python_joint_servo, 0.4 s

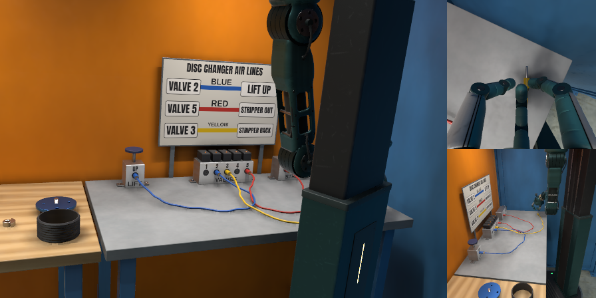R joints 113 5 101 48 -79 92, 6 -428 915, -3 -41 -91, -86 48 -19, 20, tips 0 -21 152, 19 11 152, 10 -6 134. Torso joints 773. Base. Camera -529 927 1356, 63 -74 -24, -74 -66 8
arm.servo_j([1.978, 0.087, 1.771, 0.844, -1.383, 1.610])
arm.gripper.move(0.020)
arm.move_thumb(0.000, -0.021, 0.152)
arm.move_index(0.019, 0.011, 0.152)
arm.move_middle(0.010, -0.006, 0.134)
torso.move(0.773)
base.move(0.000, 0.000, 0.000)

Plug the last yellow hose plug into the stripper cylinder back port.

arm.servo_j([1.989, 0.104, 1.713, 0.832, -1.331, 1.593])
arm.move_index(0.020, 0.012, 0.152)
arm.move_middle(0.009, -0.006, 0.134)
